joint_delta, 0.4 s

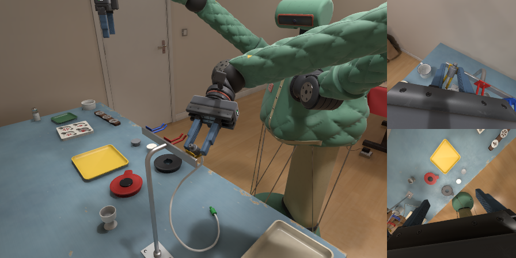R joints 130 4 -114 55 -47 98 -135, 873 87 553, 0 0 -100, 0 -100 0, 110. L joints 5 126 -8 128 57 -73 106, 618 639 369, 48 69 -53, 82 -57 0, 29. Torso joints 590. Camera 677 1093 643, -10 -89 -45, -99 12 -1

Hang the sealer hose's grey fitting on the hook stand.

R500500500502500499501500 L505509501506509500503504 T501
